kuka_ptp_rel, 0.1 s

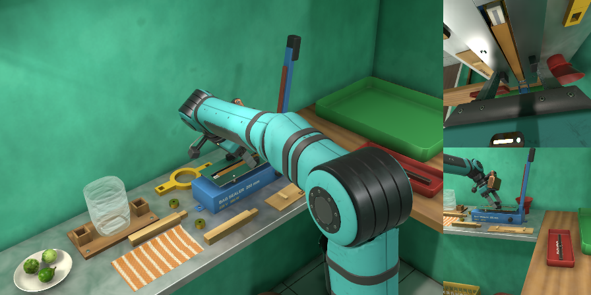R joints 33 6 99 -33 72 90, 562 -458 936, -20 -49 -85, 92 -38 0, 75. Camera 29 486 1656, 45 -72 -53, -87 -49 -7

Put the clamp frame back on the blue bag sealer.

PTP_REL {A1 0.03, A2 0.01, A3 0.28, A4 -0.06, A5 -0.27, A6 0.15}
GRIP(66.2)
